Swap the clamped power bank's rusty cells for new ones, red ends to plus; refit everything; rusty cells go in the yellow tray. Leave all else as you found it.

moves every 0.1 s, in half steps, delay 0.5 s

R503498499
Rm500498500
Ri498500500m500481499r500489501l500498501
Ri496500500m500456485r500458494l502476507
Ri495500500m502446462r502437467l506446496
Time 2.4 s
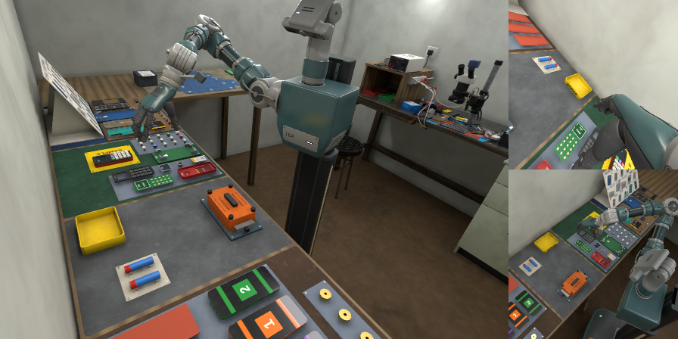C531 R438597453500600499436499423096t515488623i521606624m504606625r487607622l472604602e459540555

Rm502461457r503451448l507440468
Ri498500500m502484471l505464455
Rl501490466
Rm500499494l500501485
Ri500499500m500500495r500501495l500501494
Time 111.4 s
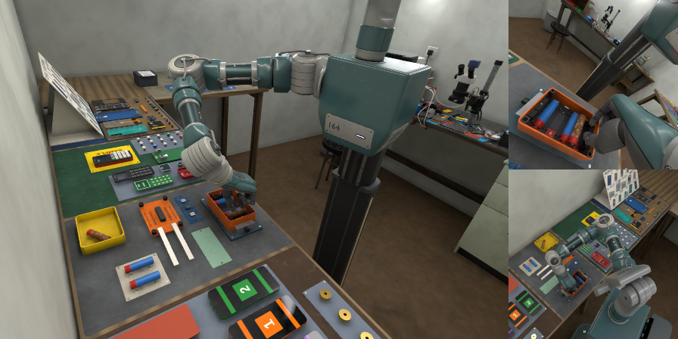C531 R501630412503600501585497552005t516533625i515561625m507544574r490540566l479539560e458559466

hold
hold
hold
hold
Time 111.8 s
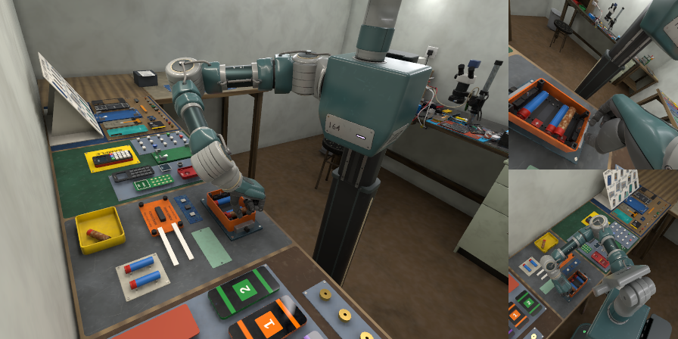C531 R505630406500600501584499555005t515533625i515561625m507544574r490540566l479539560e458559461

R502498500500510502500t500494500i500506500
R500496502500522502500t500489500i500511500
R498492508500542500500t500484500i500516500
R495490511500560500500t500487500i500513500e500486572
R495488513500572502500
R495486513500576502500
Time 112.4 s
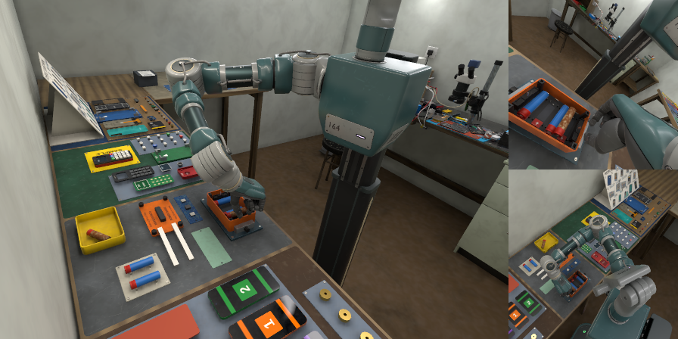C531 R505630406500600500585500553007t515531625i516562625m507544574r490540566l479539560e458559461

R494486515503578503500
R492488517511578507500
R488488516519578508500
R486488517525576508500
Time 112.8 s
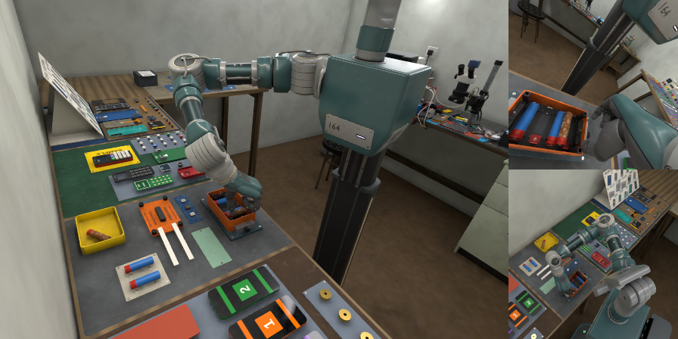C531 R503629408499600500599501517031t515516625i516578625m507544574r490540566l479539560e459557474

R483490519530574505500
R483496521531572501500
R484508517527562498500
R489518512519546496500
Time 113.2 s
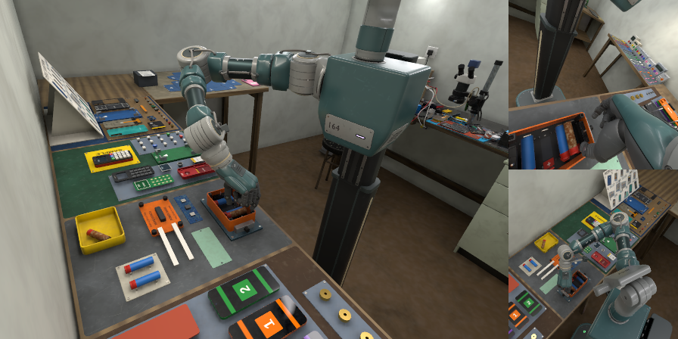C531 R501626412498600508593505463032t515514625i516579625m507544574r490540566l479539560e462555490

R496526507511526498500
R501528504e500498502
R504520501502502500500e497498493
hold
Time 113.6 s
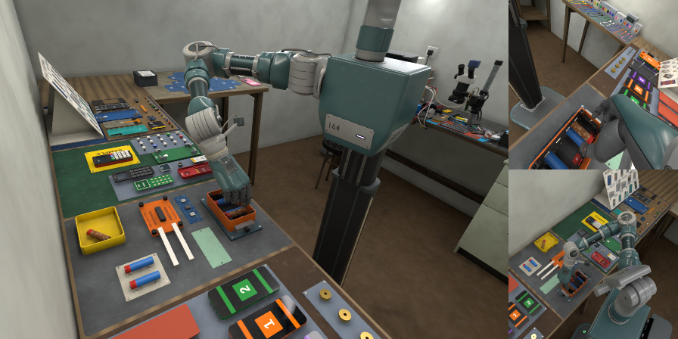C531 R497625417506596527564517425032t515514625i516579625m507544574r490540566l479539560e464553497

R502500498
hold
hold
hold
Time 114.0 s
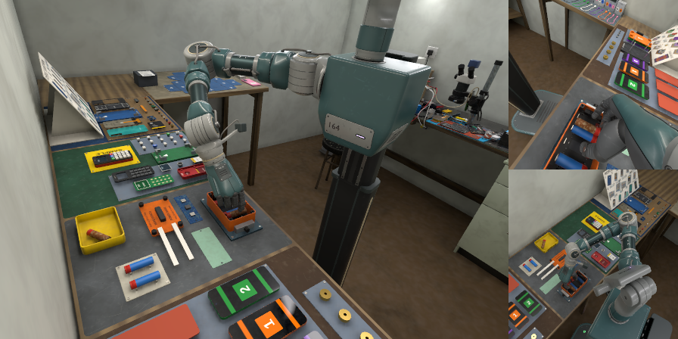C531 R496630418510594531555521419032t515514625i516579625m507544574r490540566l479539560e464553497

hold
R504508501
R503518503
R503524505
R501524506
R499520506
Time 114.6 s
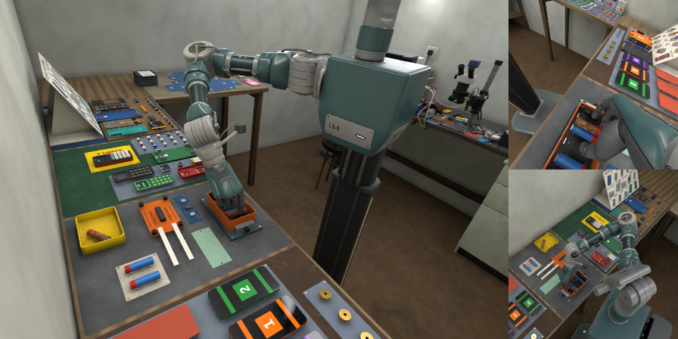C531 R496631418510594531555521419032t515514625i516579625m507544574r490540566l479539560e464554496

R499518504
R501516504502500502500i499502500
R501514504
R501510504503500503500i499503500
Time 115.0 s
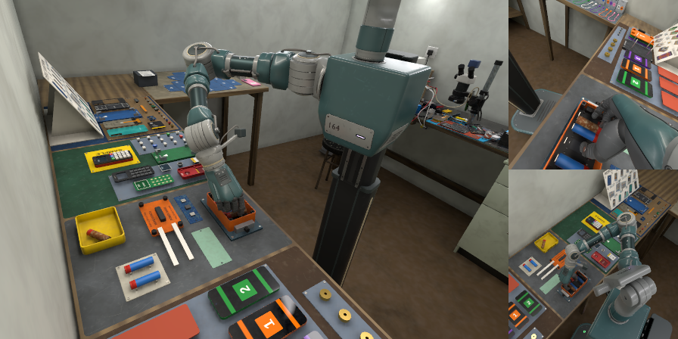C531 R496635418510594531555521419032t515514625i516579625m507544574r490540566l479539560e464555496

R503508503
hold
hold
R504502499t500501500i501500500
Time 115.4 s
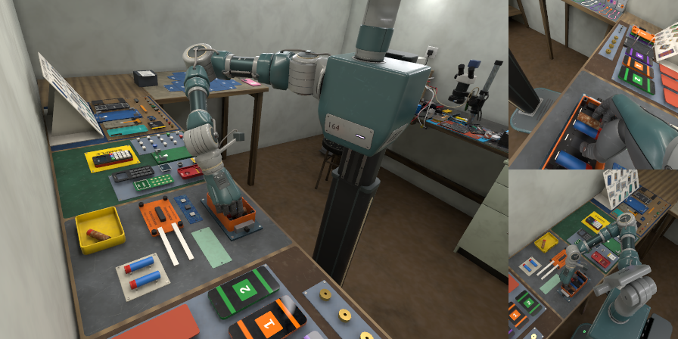C531 R495638419510595531555521419032t515514625i515578625m507544574r490540566l479539560e464556496

R507502497t500506500i501495500l500500499
R509502496t500510499i501491499m500500497r500500497l500500498
R510502494503498503500l501500497
R509500496t500508498i501492498m500500497r500500497
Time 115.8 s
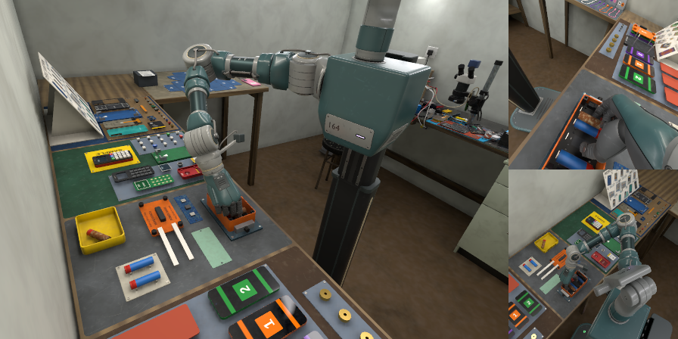C531 R495638419510594531554521419032t515514625i514579625m507544574r490540566l479539560e464556496

R509498496t500506499i501494499m500500497r500500497l501501497
R509498496502500500500t500507499i501493499m500500497r500500497
R508498494502500500500t500502500i500499500m500500497r500500497l500500498
R506500493t500507499i500494500m500500497r500501497l500500498
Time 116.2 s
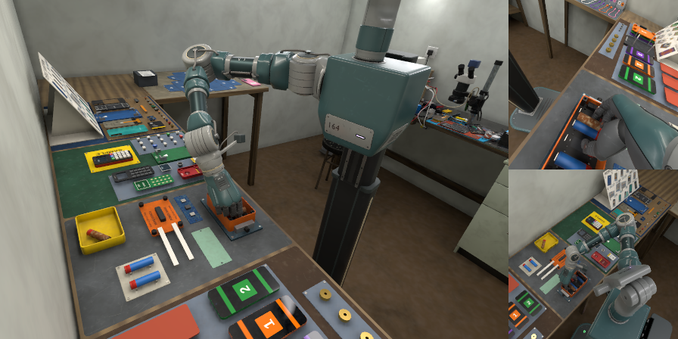C531 R496638418509594532554522419020t515523624i515571625m507544572r490540563l479539558e463556495

R506500493t500505499i500496500m500500497l500500498
R506500493t501506499i501496500m500500497r500501498l500501498
R507500495t501506499i501496499
Rm500501498r499501499l500501499
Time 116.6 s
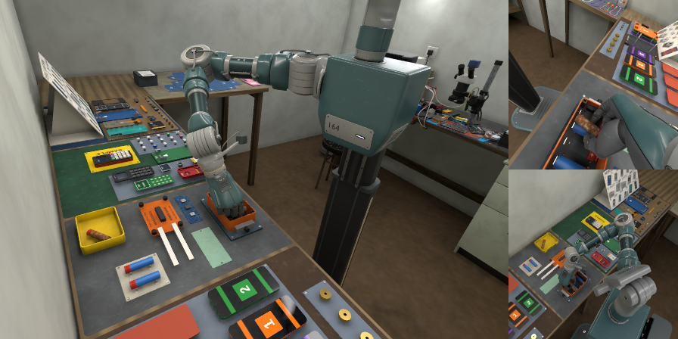C531 R497638417509594533554524419009t515530623i516563623m507544568r490540560l479540554e463556493

R507500497t501511497i500494498l500501499
Rt501512497r499501499
Rr500501499
Rr500501499
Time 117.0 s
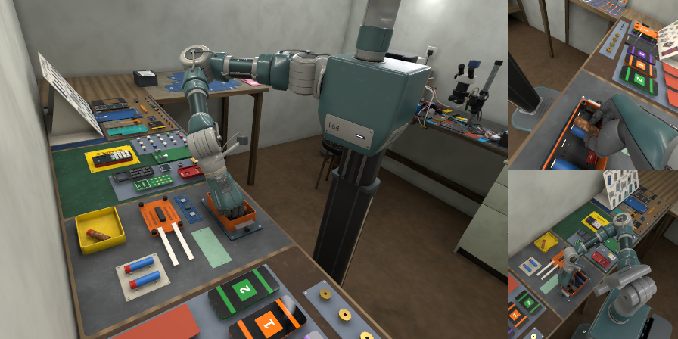C531 R497638417509594533554524419007t515530623i517560624m507544564r491541557l479540552e462556492

hold
hold
R505492497
R505482497
R504464499
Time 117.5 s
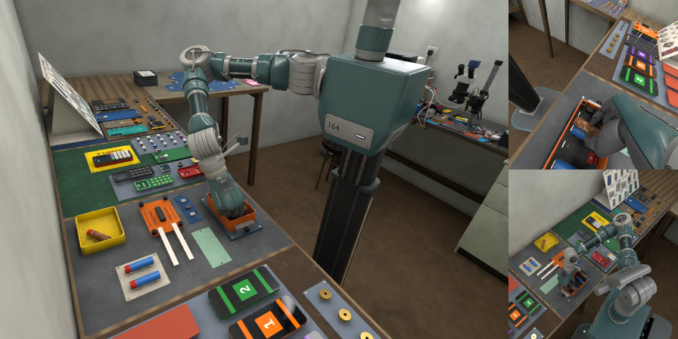C531 R497638417509594533554523419007t515530623i516559624m507545563r490543556l478541551e462556492

R502454500t502508498
R502456502t502503499i501496499
R502466500t501503500m500500501r500500501l500500501
R502482500t501505499i501495499
Rt501507499i501494499
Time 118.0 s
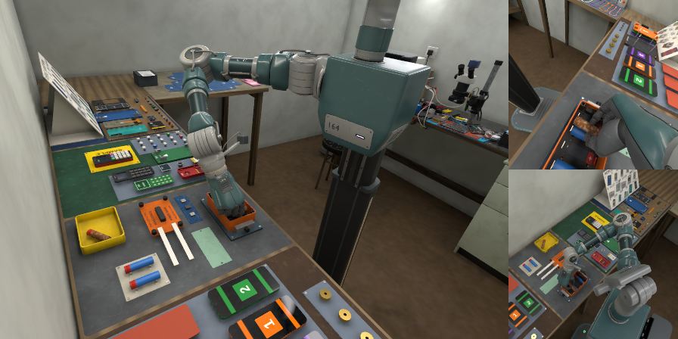C531 R498636416509594533554524419006t515532623i516561624m507545563r490543556l478541551e462555492

Rt501508498i501492498l501500500
Rt501509498i501491497m500500499r500501499
Rt501510497i501489496l500500499
R490500498500504500500i501490497
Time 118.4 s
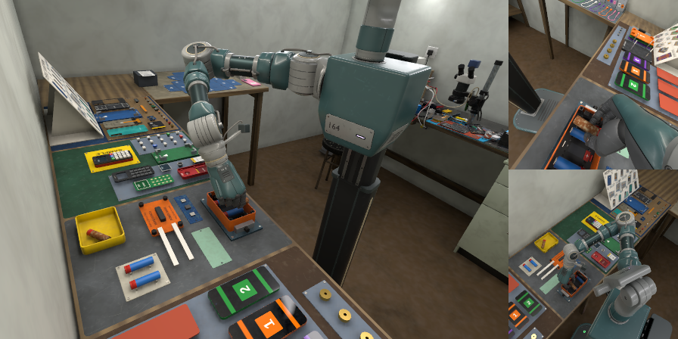C531 R498628416508594533554524419007t515531624i516561624m507545563r490543556l478542551e463553494

R473500494500508500500t501511497i502489497
R445500490496518499500
R421500488495526497500
R403500486493530496500t501508498i501491497
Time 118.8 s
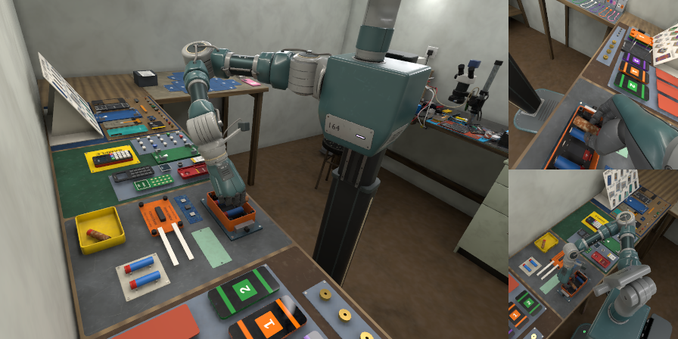C531 R498628416509594533554524419006t516532624i516561624m507545563r490543556l478542552e463553495

R395502484492532498500t500504499i500495498
R391502481492534500500t500503499i500496499m500500501r500499501l501500501e501494504
R393502484492534498500m500500502
R393500482492534500500t501504499m500500503r500499502l501499502
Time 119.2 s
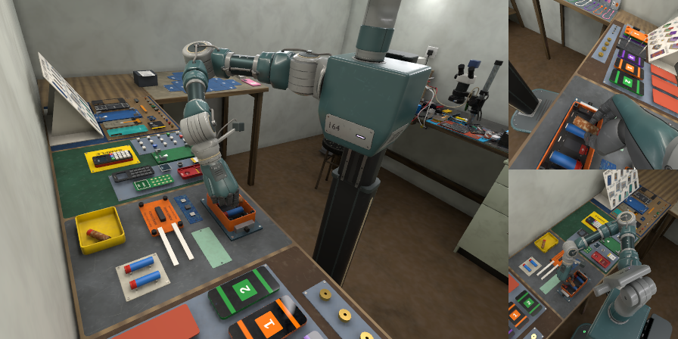C531 R489628415512594531547522415006t515532624i516561625m507545562r490543556l478542551e464553497

R395502484492534500500
R393500484492534500500t501505499i501495498
R393500484494532501500t501506499i501493498
R395502484493532503500t501507498i501492498m500500499r500501499l500501499
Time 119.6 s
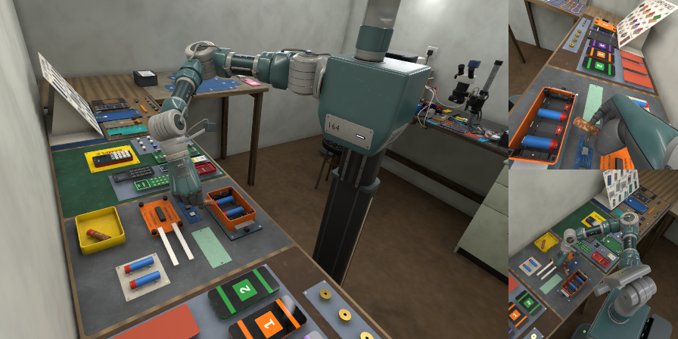C531 R468628411520595522527516405007t515531624i516561625m507545563r490543557l478541551e465553498

R395502484491534504500t501506499i501494499
R395500484491534504500t501507498i501493498m500500498r500501498l500501499
R397500485491534502500t501508498i501491497
R405508485493530503500t501510497i501490496l500500499
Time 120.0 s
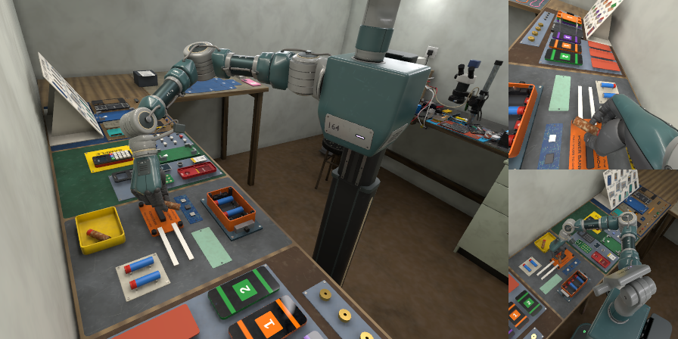C531 R445629408526596511503511401007t515531624i516561625m507545565r490542558l479541553e463554495

R421518486495526503500t501511497i502489496
R451526491497518503500
R480526496
R498516500
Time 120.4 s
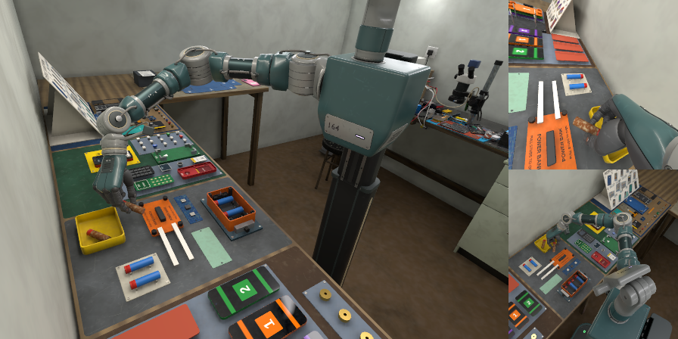C531 R423629404526597499480505402006t515531624i516561625m507545564r490543557l478542552e461557488

R504504501500500502500t501507498i501494498m499500499
Rt501504499i500497499m499500500
R504498501m500500501r500499501l501500501
R502500498m500500502r500499502
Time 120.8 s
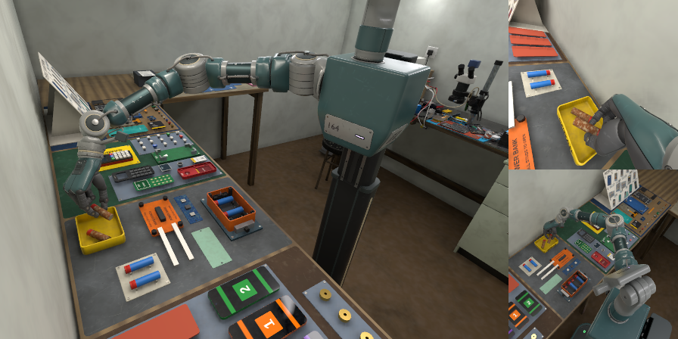C531 R408634401525597492464501407006t515532624i516560624m507545563r490543556l478542551e460561481

R502506498t501504499m500500502l501499502
R502514498
R502526498
R502532498
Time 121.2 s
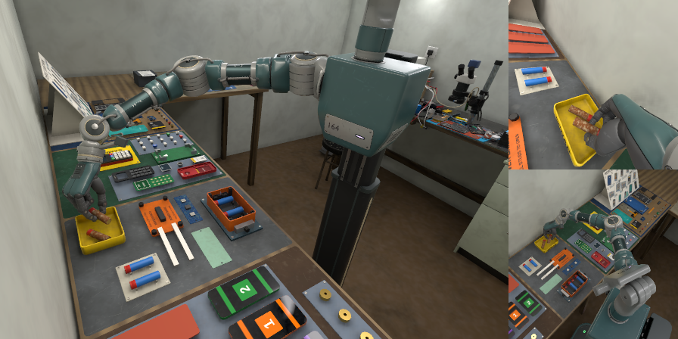C531 R408635401524597492464501407007t515531624i516561625m506545563r490543556l478542551e460561481

R502528498
R504518501t500503499m500500501
R504506501t500501500i500499500
Rt500499500i500501500m500500499
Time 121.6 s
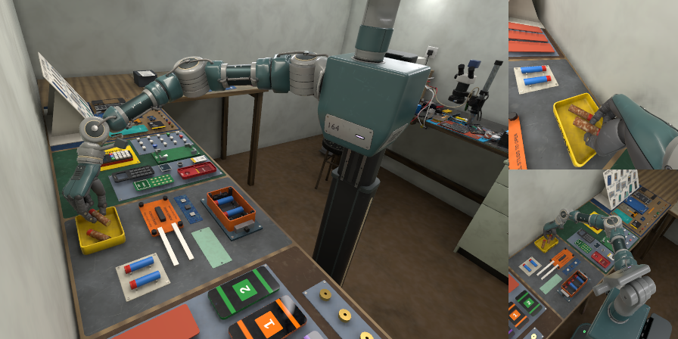C531 R407637401524597492464501407007t515531624i515561625m506545565r490542558l479541553e460563479

Ri500501500m500500499
Rt500498500i500502500
hold
Rt500498500
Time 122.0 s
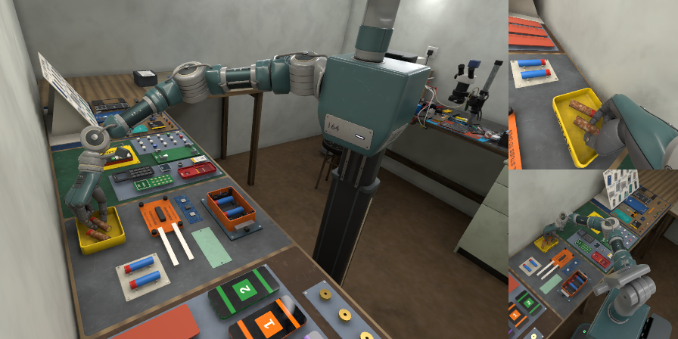C531 R407642401524597491464501407007t515531624i515561625m506544565r490542558l479540553e460566478

hold
R506498501t500498500
R506488501i500502500
R504472501t500497500i500503500
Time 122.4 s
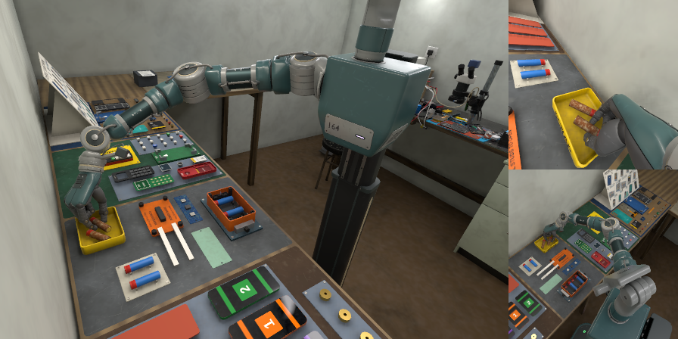C531 R407642401524597491464501407008t515531624i516563625m506544565r490542558l479540553e460566478

R504448501m500500502r500500502l500500502
R506436499t500498501l500499504
R512446492500494500500i500501501m500500506
R520468482502486502500m500501504r500500502l500499504
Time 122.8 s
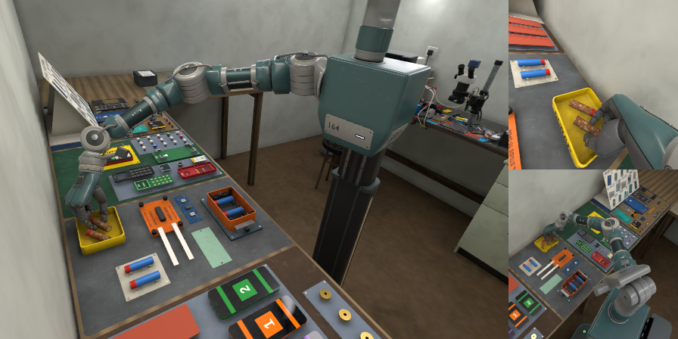C531 R407642401524597492464501407010t515529624i516564625m506544565r490542558l479540553e460565478

R536486469503476505500m500501504
R546492461503468505500i499500500m500500502r500500502
R553496457501464504500m500500502r499500502
R555496455501462506500m500500502
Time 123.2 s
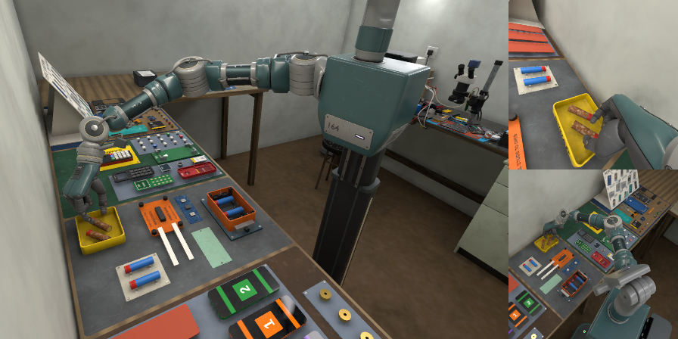C531 R408631401524597492465501406015t515526624i516567625m507544567r490542560l479540556e460560481

R555498455501462506500r500500502e496498462
R553496455501462506500
R553498455501462506500m500499501r500499501
R555496455500462508500
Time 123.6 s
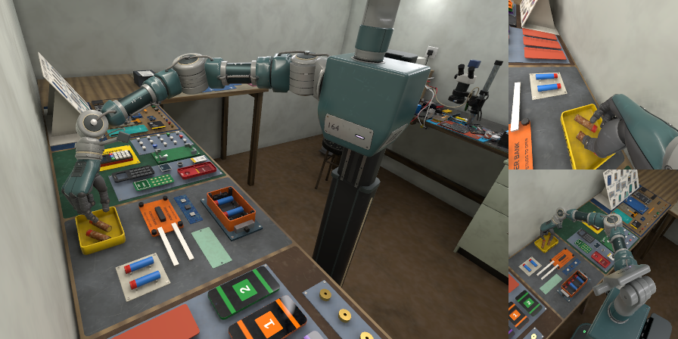C531 R414630395522598498482502402015t515526625i515567626m507545571r490542562l478539559e459560477

R555496455500462508500r500499501
R555496455499464506500m500500501
R553500457499464506500r500499501
R552504459499464506500
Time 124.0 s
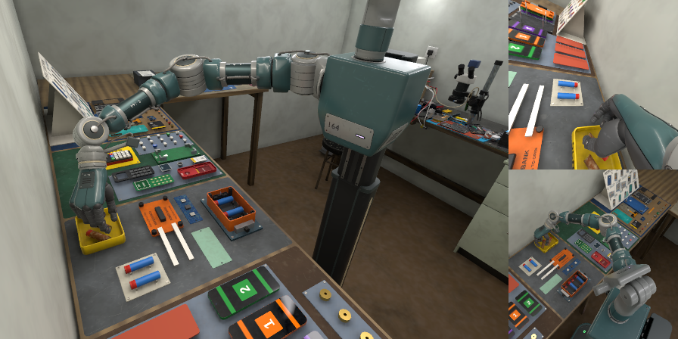C531 R425630386517598503509502400015t515526625i515567626m507545573r490542565l478539559e458559470

R547514464499468506500
R538526470497474503500
R522532483498484502500
R512530492
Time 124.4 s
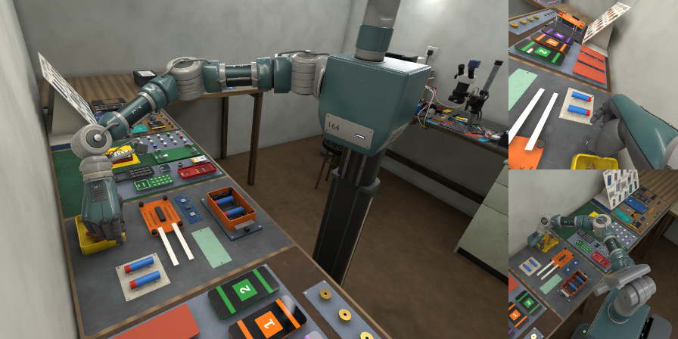C531 R435629376511599507534503406015t515526625i515567626m507544574r490541566l478539559e458560462

R504518499
R504506501500500502500
hold
hold
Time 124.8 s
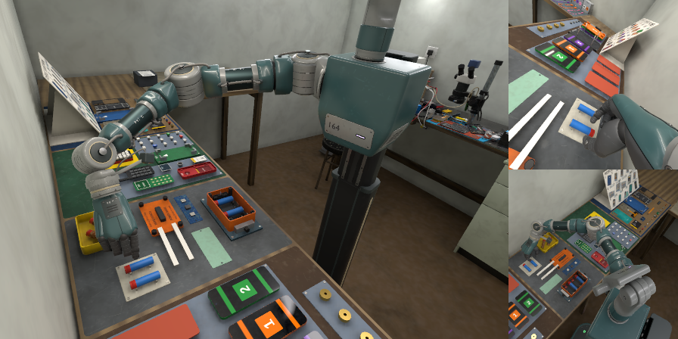C531 R443633369506600507554503416015t515526625i515567626m507544574r490540566l478539559e460563454

hold
hold
hold
R504512501
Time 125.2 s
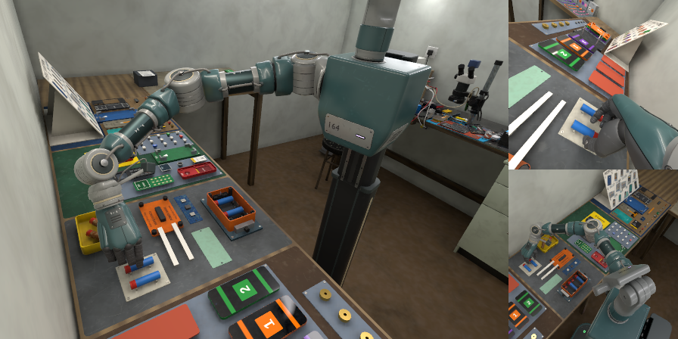C531 R444637369505600507555503416015t515526625i515567626m507544574r490540566l478539559e460564454

R504524499t500504500i500496500
R504530499t500506500i501494500
R502522498t500506500i501494500
R504512501t500506500i501494500
Rt500501499i500498499
Rt500505498i500495498m500500499r500500499
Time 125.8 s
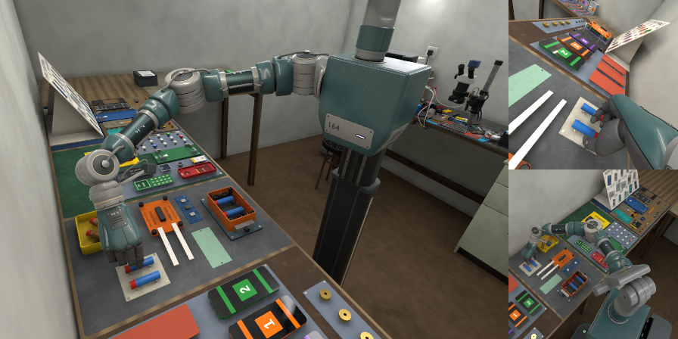C531 R444640369505600507555503416012t515528625i515565626m507544574r490540566l478539559e460565453

Rt501510497i501491497m500500497r500500497l501501498
Rt501512497i502489497
Rm500500497r500500497l501501497
Ri502489497m500500497r500500497
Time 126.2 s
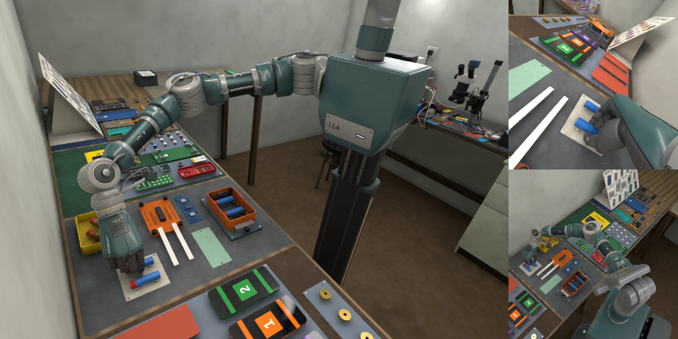C531 R444642368505600507555503416007t515531625i516562626m507544574r490540566l478539559e461567452

Rm500500497l500500498
Rm500500497r500500497l500500498
hold
Ri501489496m500500497r500501497l500501498
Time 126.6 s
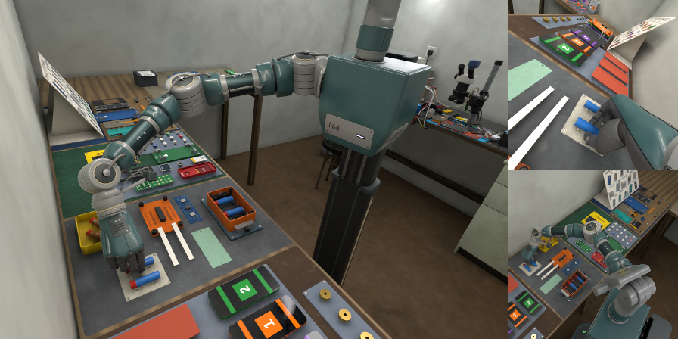C531 R444642368505600507555503416005t515532624i516561625m507544571r490540563l479540557e461567452

R504488501
R504474501m500500497r500501498l500501498
R505450503
R512438509m500501498r500501499l500501498
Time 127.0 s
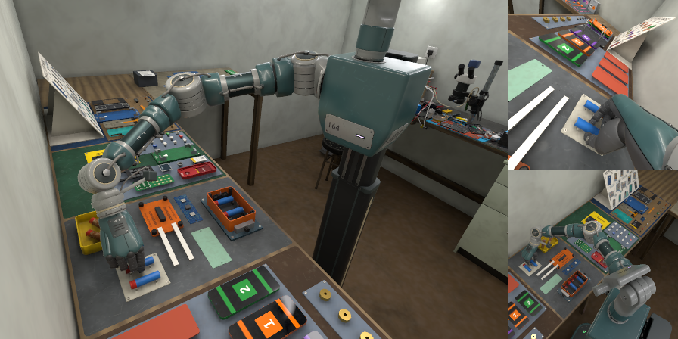C531 R444642369505600507555503416005t515532624i516561626m507544568r490540560l479540554e461567452

R528444529
R547462554500500502500
R565480576499500504500r500501499
R575488587497500503500
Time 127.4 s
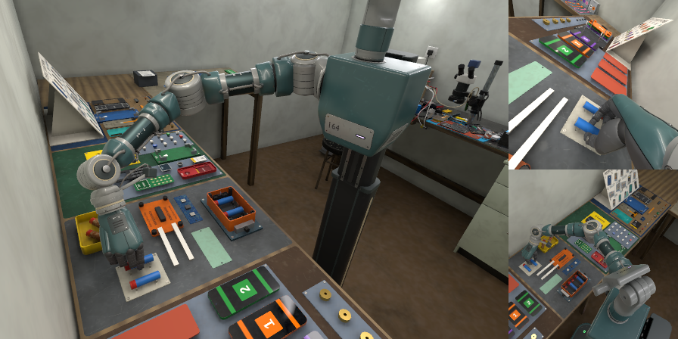C531 R444638369505600507555503416005t515532624i515561625m507544564r490541557l478542552e460565454

R580492592497500503500
R580492592497500503500
R580492590498500502500
R580492590498500502500
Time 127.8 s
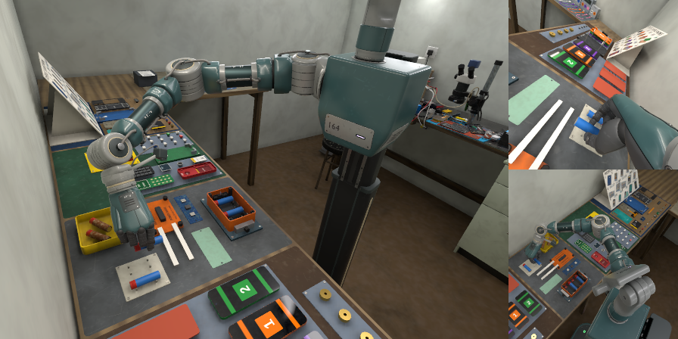C531 R452629379503600507555504416006t515532624i515561625m507545563r490542556l478542551e458558469

R580492592497500503500
R580492592
R578492590497498503500
R572496582
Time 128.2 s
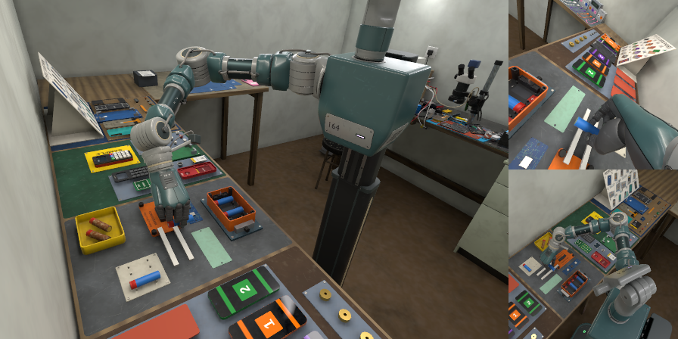C531 R467628397500600504554503416006t515532624i516561625m507545563r490543556l478542550e462555491

R554506560500500502500
R535518537
R517528516500500500500
R507530506
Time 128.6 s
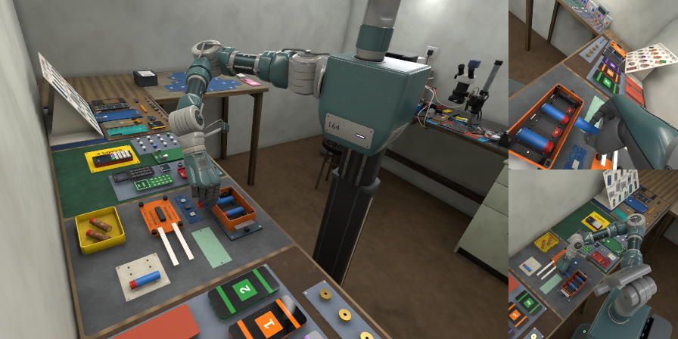C531 R483627416497600502554503416006t515532624i516561625m507545563r490543556l478542550e472553511

R504520501
R504508499
hold
hold
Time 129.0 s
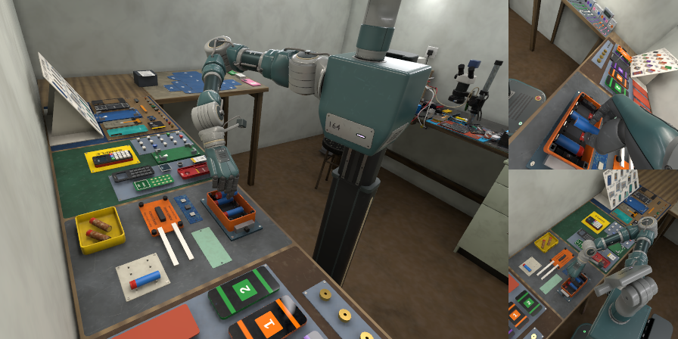C531 R491630426496600501554503416006t515532624i516561625m507545563r490543556l478542550e477552519

hold
hold
hold
R500510498
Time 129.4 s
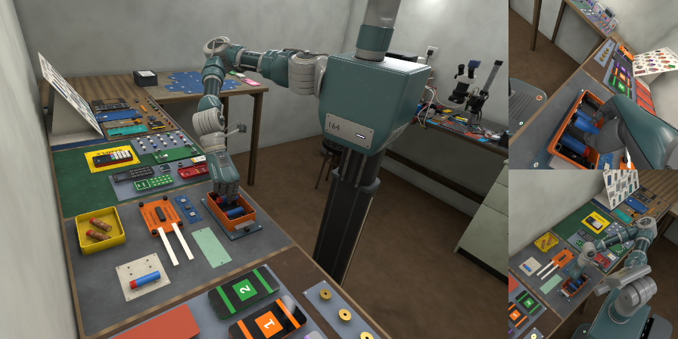C531 R491633426497600501554503416006t515532624i516561625m507545563r490543556l478542550e477553519

R500522498500500502500
R502526498
R502520498
R506512501
R507504504
R509500504
R509498504500502500500
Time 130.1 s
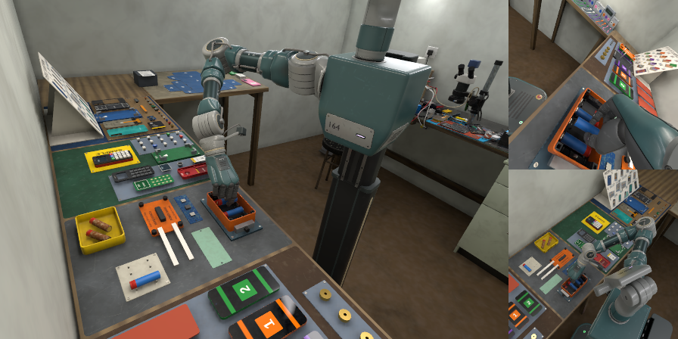C531 R490637425496600501554503416006t515532624i516561625m507545563r490543556l478542550e476553517

R508502502503502497500
R502506498504500493500
R500508498506500491500
R500506498506500491500
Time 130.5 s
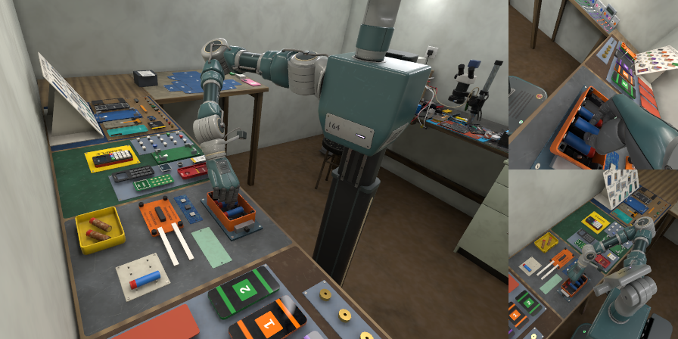C531 R491638426496600501554503416006t515532624i516561625m507545563r490543556l478542550e476554517

hold
hold
R504500499500500498500
hold
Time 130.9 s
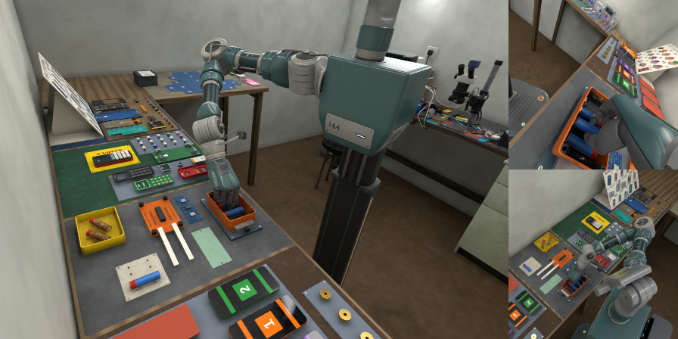C531 R491639426500600504554503416006t515532624i515561625m507545563r490543556l478542550e475554516

hold
R502498500t501509498i501492498
R502496500t500503499i500497499
R502488500t500499500i500501500
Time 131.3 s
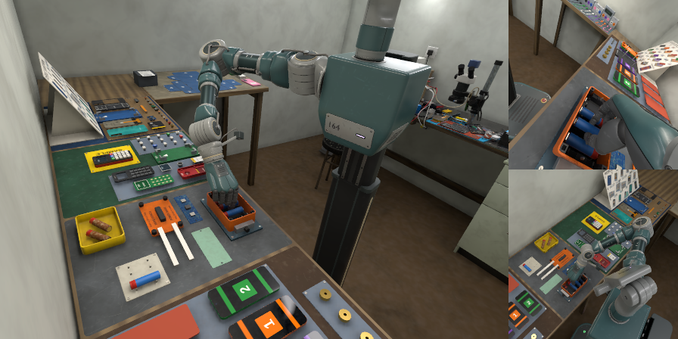C531 R491639426503600505554503416006t515532624i516560625m507545563r490543556l478542550e474555515

R504480501t500499500i500499500
R502466498i500500499
R498458491t500499500i500501500
R486464472t500494500i500506500m500498503r500500503l500498503
R472478451m500499503r500499504l500499503e470498460
